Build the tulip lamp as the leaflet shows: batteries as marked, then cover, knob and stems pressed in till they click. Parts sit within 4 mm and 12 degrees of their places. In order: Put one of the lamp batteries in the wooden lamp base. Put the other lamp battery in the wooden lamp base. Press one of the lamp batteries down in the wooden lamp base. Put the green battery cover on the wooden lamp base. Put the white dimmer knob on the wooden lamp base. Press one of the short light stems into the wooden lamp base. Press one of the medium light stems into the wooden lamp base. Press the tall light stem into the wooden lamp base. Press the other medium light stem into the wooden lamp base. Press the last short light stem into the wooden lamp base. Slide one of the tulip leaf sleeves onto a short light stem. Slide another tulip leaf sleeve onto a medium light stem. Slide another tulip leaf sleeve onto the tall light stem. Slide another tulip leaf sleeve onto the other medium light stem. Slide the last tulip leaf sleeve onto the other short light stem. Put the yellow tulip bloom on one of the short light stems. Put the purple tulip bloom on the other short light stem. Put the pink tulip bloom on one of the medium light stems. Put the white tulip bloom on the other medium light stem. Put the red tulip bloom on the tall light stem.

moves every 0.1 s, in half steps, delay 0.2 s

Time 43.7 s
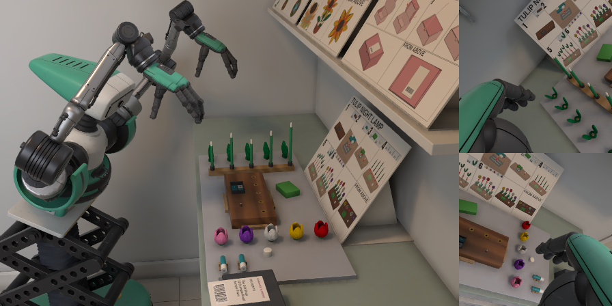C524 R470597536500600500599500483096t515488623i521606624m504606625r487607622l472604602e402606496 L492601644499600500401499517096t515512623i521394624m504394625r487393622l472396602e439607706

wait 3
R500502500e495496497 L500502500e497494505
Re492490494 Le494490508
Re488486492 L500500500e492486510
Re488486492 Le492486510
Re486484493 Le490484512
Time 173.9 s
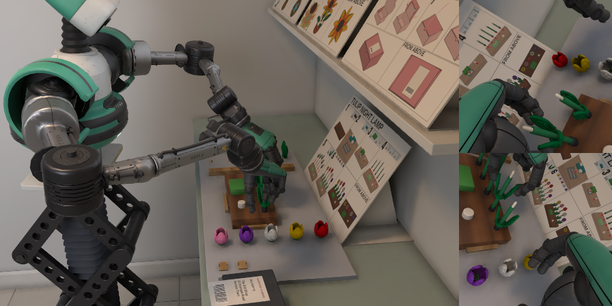C524 R521640501500600499565500576047t515516625i524577625m506578626r490540566l479539559e439588432 L524646551508599508410503543037t515480624i523427625m507429625r490458557l478459552e479587641

Lt499493499i500504500m500504499
L500500500
hold
hold
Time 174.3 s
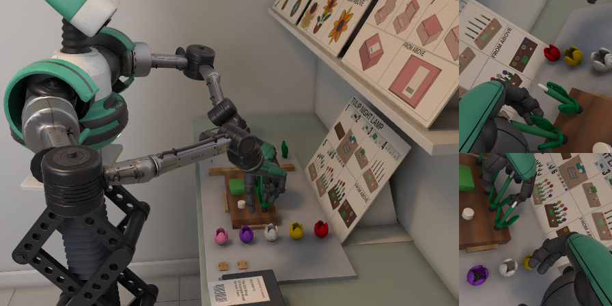C524 R521640501500600499565500576047t515516625i524577625m506578626r490540566l479539559e439588432 L524653551508599508410504543037t515480624i524428625m507429625r490458557l478459552e479589641

Lt501496500i500502500m500502500
Lt501500500i500499500m500501500
Lt500501500m500499500
Lt500501500i500498500m500498500
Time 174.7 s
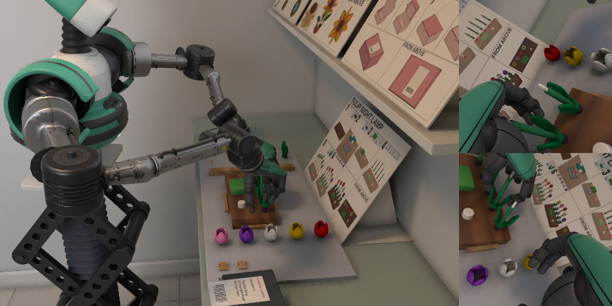C524 R521640501500600499565500576047t515516625i524577625m506578626r490540566l479539559e439588432 L524653551508599508410504543037t514481625i524428626m507429626r490458557l478459552e479589641

Lt500502500i500498500m500497500
Lt500503500i500497500m500497500
Lt500507500i500493500m500492500r500501502l500501502
Lt500505500r501503503
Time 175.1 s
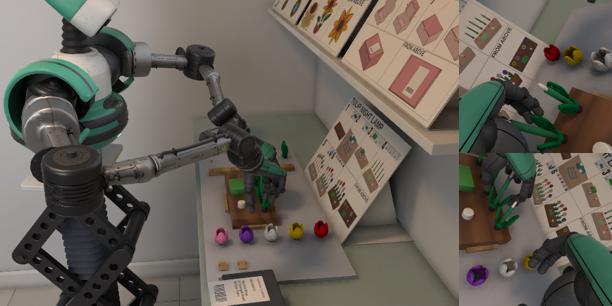C524 R521640501500600499565500576047t515516625i524577625m506578626r490540566l479539559e439588432 L524653551508599508410504543043t514483625i524425626m507425626r490458557l478459552e479589641

Lt501503500r500501506l501502503
Lr500500505l501501503
hold
Lr500500502l500500502
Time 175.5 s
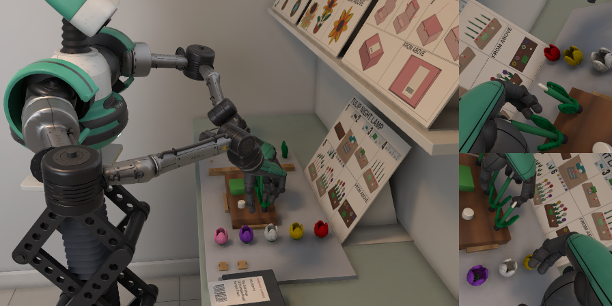C524 R521640501500600499565500576047t515516625i524577625m506578626r490540566l479539559e439588432 L524653551508599508410504543054t515488625i524419626m507419626r490460562l479460555e479589641

L500486500r500500502l500500502
L500464500
L500436500l500500502
L500416500
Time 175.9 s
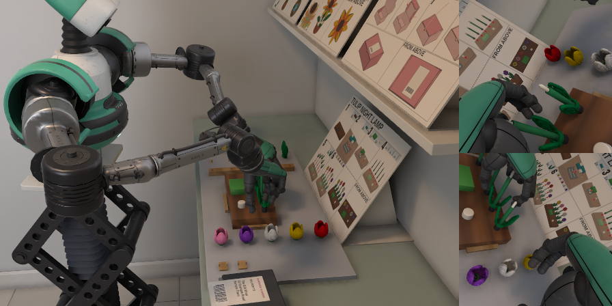C524 R521640501500600499565500576047t515516625i524577625m506578626r490540566l479539559e439588432 L524651551508599508410504543054t515488625i524419626m507419626r490460565l478461558e479589641

L498416518500506502500e492456523
L497436550499516508500
L496462584497528512500
L496482606494536516500
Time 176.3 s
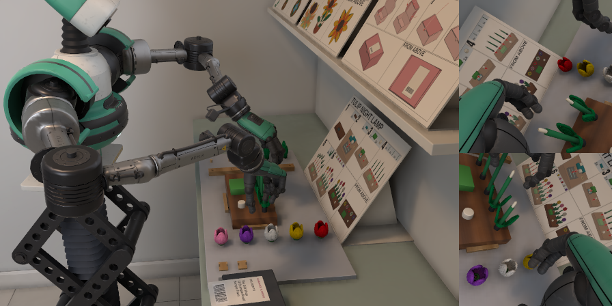C524 R521640501500600500565500576047t515516625i524577625m506578626r490540566l479539559e439588432 L524636553507599508411503545054t515488625i524419626m507419626r490460566l478461560e479583643

L495494618494540516500
L492498622494542518500
L495498620494542518500
L495500620496542518500e435498548
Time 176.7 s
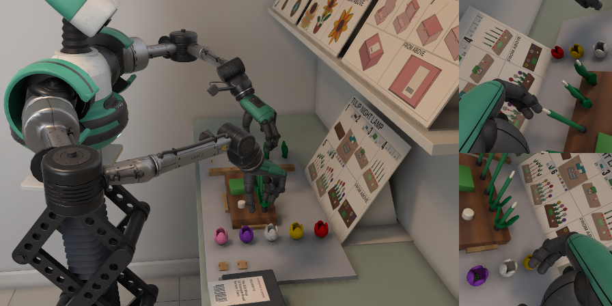C524 R521639501500600499565500576047t515516625i524577625m506578626r490540566l479539559e439588432 L522633574499600504425497566054t515488625i524419626m507419626r490460566l478461560e466580661

L495500620496542516500e446500535
L495500620494542516500e457498526
L492502622494542518500
L495502620496542518500
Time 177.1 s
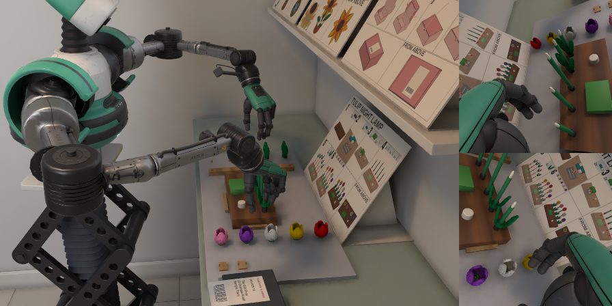C524 R521639501500600500565500576047t515516625i524577625m506578626r490540566l479539559e439587432 L521632597489599503447492584054t515488625i524419626m507419626r490460566l478461560e452580671

L495502620496544518500
L495502618496544520500
L494522606496540518500
L494556586499532514500
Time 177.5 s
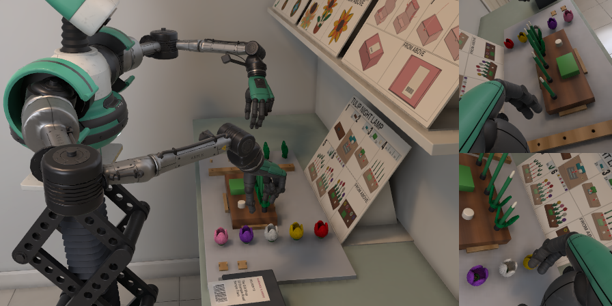C524 R521640501500600499565500576047t515516625i524577625m506578626r490540566l479539559e439588432 L519632621480598503475491596054t515488625i524419626m507419626r490460566l478461560e448581674

L494586558501520508500
L497600528e515522489
L497592508502502502500e515520489
L498570500
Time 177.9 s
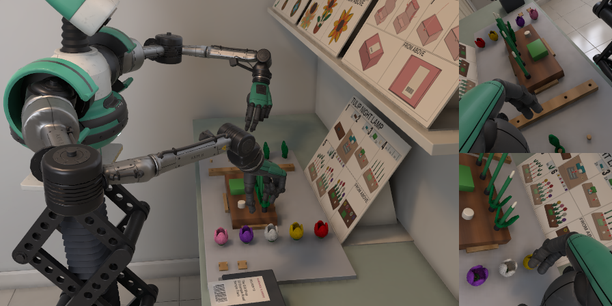C524 R521640501500600499565500576047t515516625i524577625m506578626r490540566l479539559e439588432 L518644637473596506494492600054t515488625i524419626m507419626r490460566l478461560e452584671

L500540500
L500518500
hold
hold
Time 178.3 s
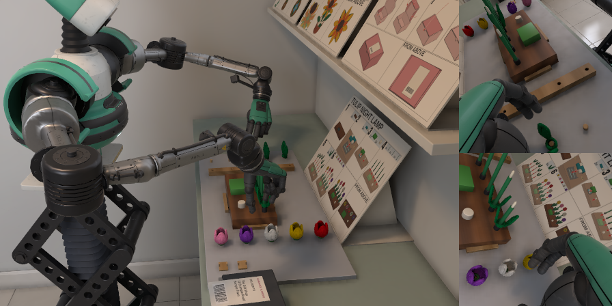C524 R521639501500600499565500576047t515516625i524577625m506578626r490540566l479539559e439588432 L518656637472596506494492599054t515488625i524419626m507419626r490460566l478461560e454588670

hold
L500516500500504500500
L500532498
L500540498500504500500
L500532500
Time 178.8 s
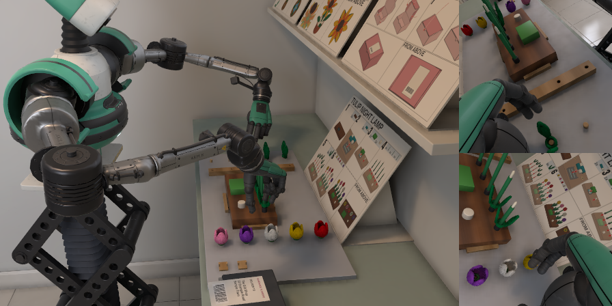C524 R521639501500600499565500576047t515516625i524577625m506578626r490540566l479539559e439588432 L518658637472596507496492600054t515488625i524419626m507419626r490460566l478461560e454588669

L500518500
L500506500
hold
hold
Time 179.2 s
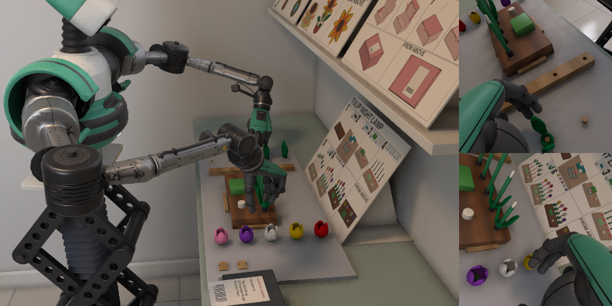C524 R521640501500600499565500576047t515516625i524577625m506578626r490540566l479539559e439588432 L518664637472596507497492600054t515488625i524419626m507419626r490460566l478461560e456591668

Lt500495500i500505500m500506500
hold
Lt500495500i500506500m500506500
Lt500496500i500506500m500506500
Lt500496500i500506500m500506500
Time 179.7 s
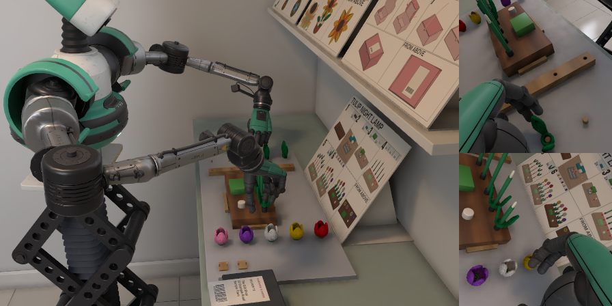C524 R521640501500600499565500576047t515516625i524577625m506578626r490540566l479539559e439588432 L518664637472596507497492600044t515484625i524424626m507425626r490460566l478461560e456591668

Lt500496500i500506500m500506500
Lt500499499i499502499m500502499
Lt500494499i499503499m500502499r500500499l501500499
Lt501491498i499504499m499503498r500500497l501500497
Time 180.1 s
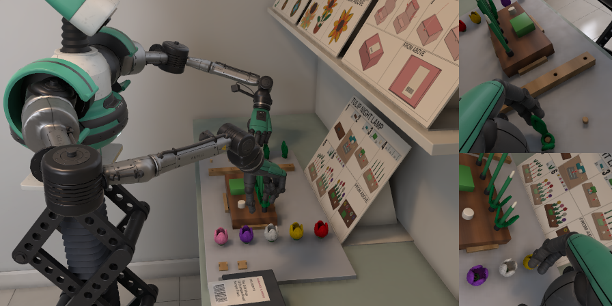C524 R521640501500600499565500576047t515516625i524577625m506578626r490540566l479539559e439588432 L518664637472596507497492600038t515483625i524429626m507429626r490460566l478461560e456591668

Lt501491499
L500488500r500500497l500500497
L500468500m500504499r500500497
L500442500500494500500t500493499l500500498
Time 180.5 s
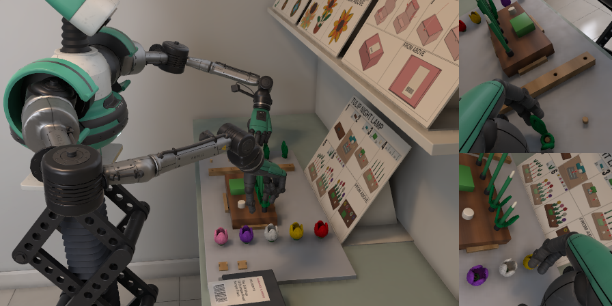C524 R521640501500600499565500576047t515516625i524577625m506578626r490540566l479539559e439588432 L518664637472596507497492600037t515481624i524428625m506429625r490460563l479461557e456591668

L498422500500482500500r500500497l501499498
L499412486500470500500
L502412462500462500500r500499498l500499498e468466523
L505424432500460500500
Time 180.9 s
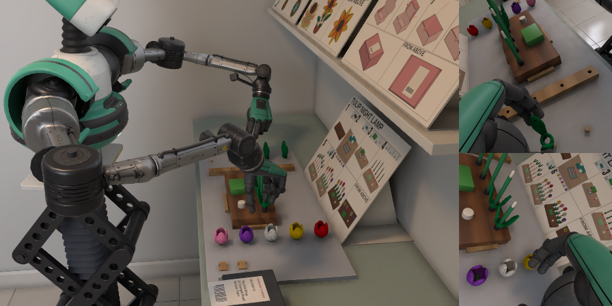C524 R521640501500600499565500576047t515516625i524577625m506578626r490540566l479539559e439588432 L518652636472596505489491599037t515481624i524428625m506430625r490460560l479460554e453588670

L507442410500460500500
L508456398498462500500r500499499
L508460394498462500500
L508460394498462500500
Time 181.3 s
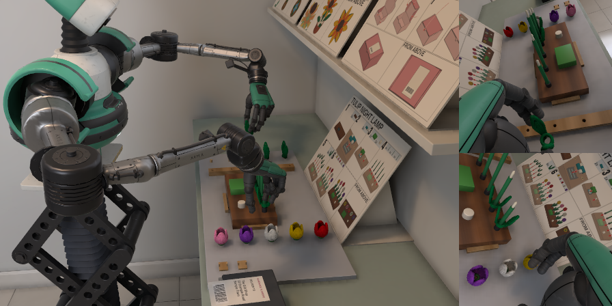C524 R521639501500600499565500576047t515516625i524577625m506578626r490540566l479539559e439588432 L519638622472596498463491592037t515481624i524429625m506430625r490459558l478459553e448583674

L508460396500462500500
L508458396500462500500e525482486
L506460396500462500500e532478481
L506460394498462500500e539478474
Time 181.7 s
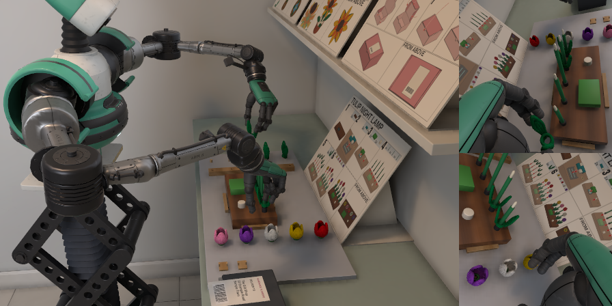C524 R521639501500600499565500576047t515516625i524577625m506578626r490540566l479539559e439588432 L521629598474596491437490577037t515481624i524429625m506430625r490458558l478459553e452580672

L506460394498462500500
L506460398498464500500
L505464404500464500500
L506468418500470500500
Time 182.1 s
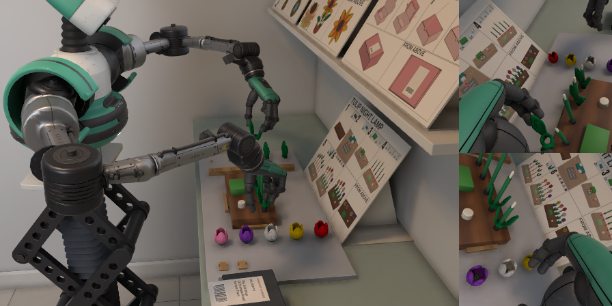C524 R521639501500600499565500576047t515516625i524577625m506578626r490540566l479539559e439587432 L522622580476596485422491561037t515481624i524429625m506430625r490458558l478459553e458577667

L504476440500478500500
L501486466500486500500
L499494486e507490493
Le500492500
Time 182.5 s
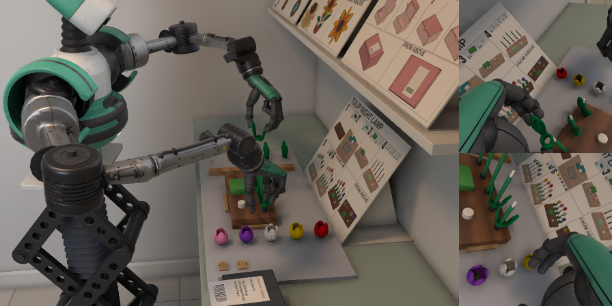C524 R521640501500600499565500576047t515516625i524577625m506578626r490540566l479539559e439587432 L523617565479596481412490546037t515481624i524429625m506430625r490458558l478459553e467573659

hold
Lt499492499m500503499
hold
hold
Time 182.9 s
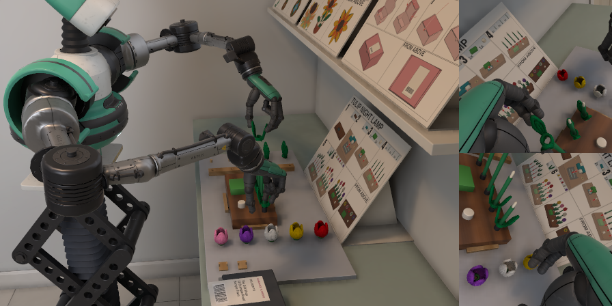C524 R521639501500600499565500576047t515516625i524577625m506578626r490540566l479539559e439588432 L523616564480596481411490544037t515481624i524429625m506430625r490458558l478459553e468572658

L498506502495504493500
L498516504491506489500
L498528504491506491500
L498534502496502496500
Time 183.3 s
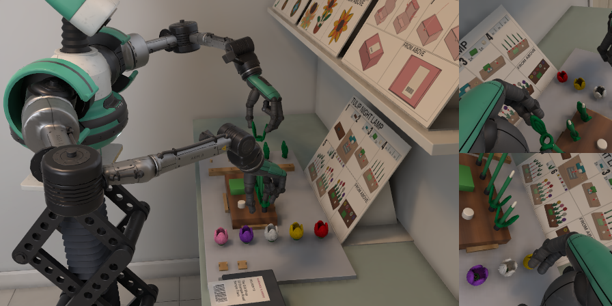C524 R521640501500600499565500576047t515516625i524577625m506578626r490540566l479539559e439588432 L523617564482596479411494546037t514481624i524429625m506429625r490458558l478459553e467572659

L498540500
L500544500
L500556500
L500566500
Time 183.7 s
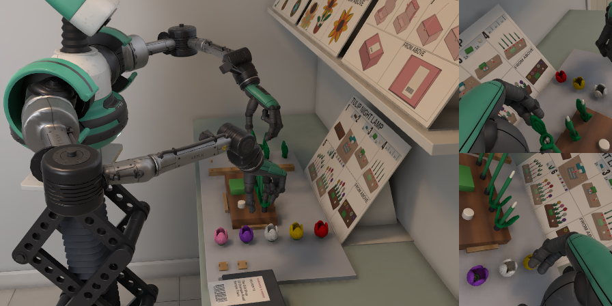C524 R521640501500600499565500576047t515516625i524577625m506578626r490540566l479539559e439588432 L523625564485596477412497547037t514481624i524429625m506429625r490458558l478459553e466577661

L498574500e505522494
L500576500e505522494
L500576500t502493499i500505499e502524496
L500574500
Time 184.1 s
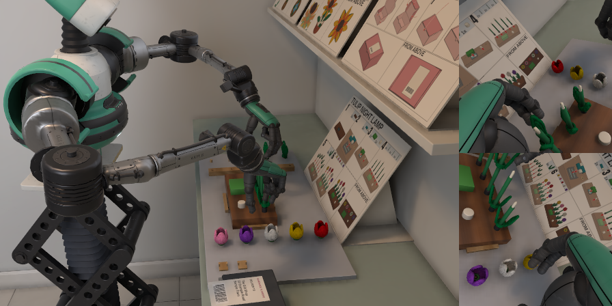C524 R521640501500600499565500576047t515516625i524577625m506578626r490540566l479539559e439588432 L523638564484596477412497547037t514481624i524429625m506429625r490458558l478459553e466580660

L498562500
L498546502
L500524502
hold
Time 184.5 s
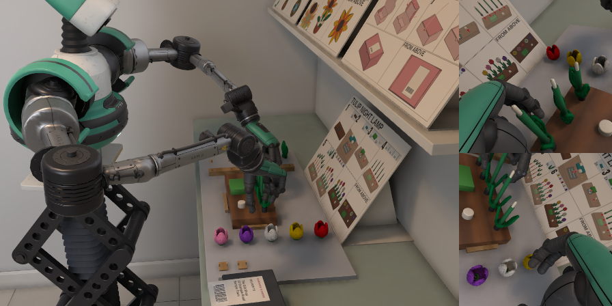C524 R521640501500600499565500576047t515516625i524577625m506578626r490540566l479539559e439588432 L523651564484596477412497547037t515481624i524429625m506430625r490458558l478459553e467586659

hold
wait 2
Lt500494499i499503499m500502500
Lt500498500i500501500m500501500
Lt500501500i500499500m500499500
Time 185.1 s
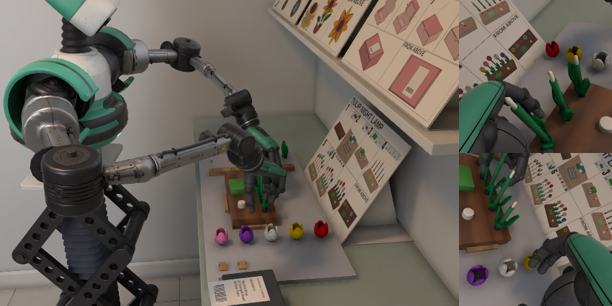C524 R521640501500600499565500576047t515516625i524577625m506578626r490540566l479539559e439588432 L523653564485596477412497547037t515481624i524429625m506430625r490458558l478459553e467587659

Lt500501500i500499500m500499500
Lt500502500i500498500m500498500
Lt500502500i500498500m500497500
Lt500505500i500493500m500493500r500500501l500500501
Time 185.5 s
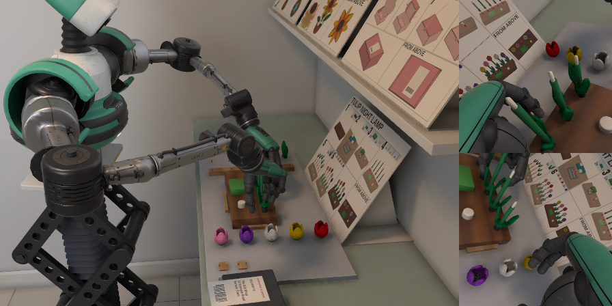C524 R521640501500600499565500576047t515516625i524577625m506578626r490540566l479539559e439588432 L523653564485596477412497547040t515483624i524428625m506428625r490458558l478459553e467587659

Li500492500m500492500r500501504l500501504
Lr500501504
Lr500500504l500500503
L500496500r500500503l500500502
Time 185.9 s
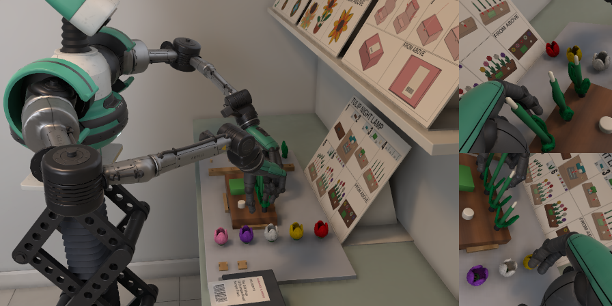C524 R521640501500600499565500576047t515516625i524577625m506578626r490540566l479539559e439588432 L523653564485596477412497547051t515487624i524421625m506422625r490459559l478460554e467587659

L500478500
L500454500r500500502l500500502
L500430500r500500502
L500414500l501500501e495464510
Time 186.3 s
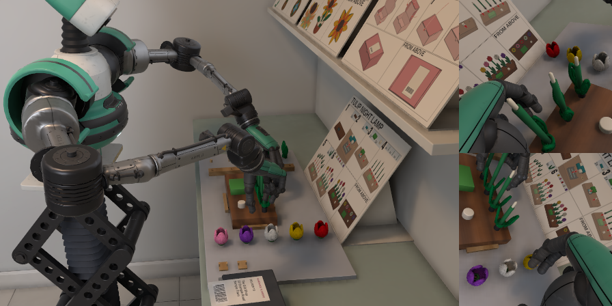C524 R521640501500600499565500576047t515516625i524577625m506578626r490540566l479539559e439588432 L523652564485596477412497547054t515488624i524419625m506419625r490459564l478460558e467586659

L500406500r500501501l501501501e497460506
L501412506500504500500
L505450537502516496500
L509492571505528494500
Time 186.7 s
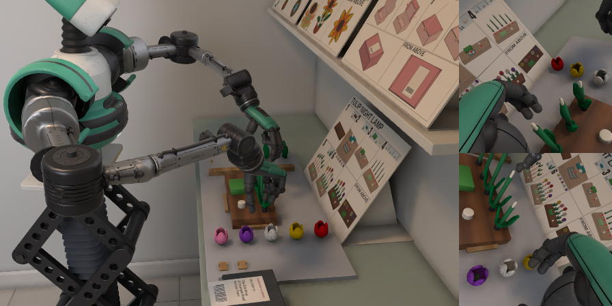C524 R521640501500600499565500576047t515516625i524577625m506578626r490540566l479539559e439588432 L523634564485596477412498547054t515488624i524419625m506419625r490460566l479461559e465579661

L513524596505536492500
L514536604505538490500
L514542604505540490500
L514542602505540490500
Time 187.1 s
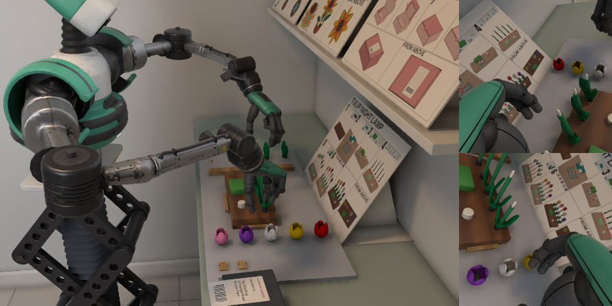C524 R521640501500600500565500576047t515516625i524577625m506578626r490540566l479539559e439588432 L525632576485597481421499561054t515488624i524419625m506419625r490460566l479461560e460580666

L514540602507540491500
L514540602507540489500e483508510
L514540604507542489500
L512540604505542488500
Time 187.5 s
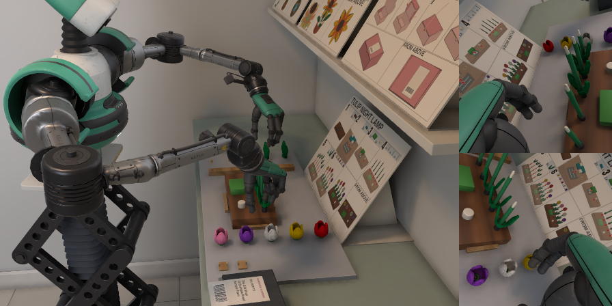C524 R521640501500600499565500576047t515516625i524577625m506578626r490540566l479539559e439588432 L528640597487598488440502580054t515488624i524419625m506419625r490460566l479461560e453584671

L512542602507542491500
L513542600507540491500
L513538596507538491500
L512536590505534490500
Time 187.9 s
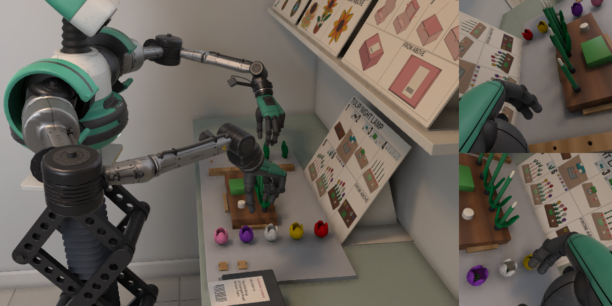C524 R521639501500600499565500576047t515516625i524577625m506578626r490540566l479539559e439588432 L530648618492600494465503594054t515488624i524419625m506419625r490460566l479461560e451586672

L509526569505528492500
L506518547504520496500e517502488
L502508522
hold
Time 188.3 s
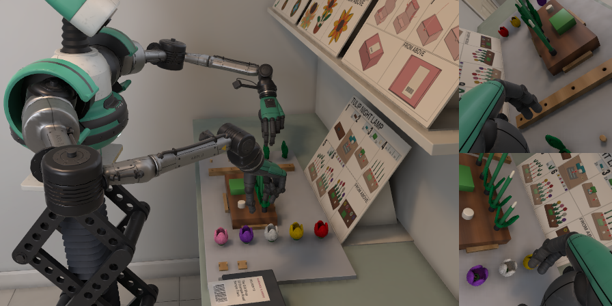C524 R521640501500600499565500576047t515516625i524577625m506578626r490540566l479539559e439588432 L533655635498600498488501599054t515488624i524419625m506419625r490460566l479461560e454589669

hold
L500516500500500498500
L502532500500502498500
L500538500
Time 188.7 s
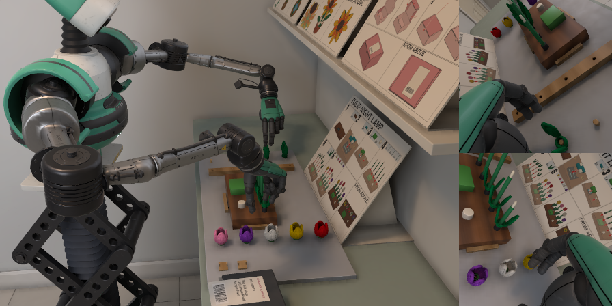C524 R521640501500600499565500576047t515516625i524577625m506578626r490540566l479539559e439588432 L533656638498600500492500600054t515488624i524419625m506419625r490460566l479461560e456589668

L500532500
L500518500
L500508500
L500500500
